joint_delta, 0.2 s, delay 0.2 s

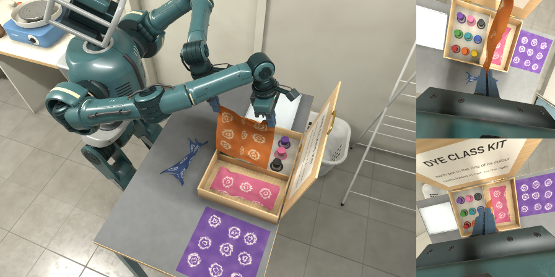R joints 110 -3 -99 34 -80 89 -143, 638 -26 342, 26 -1 -97, 0 -100 1, 2. L joints 129 9 -105 89 -67 79 -104, 455 -26 345, 28 0 -96, 1 -100 0, 2. Torso joints 421. Base. Camera 723 -672 1091, -26 55 -79, 93 37 -5

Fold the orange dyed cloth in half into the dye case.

R499498500497500500498498 L500501500500500500500498 B503502500
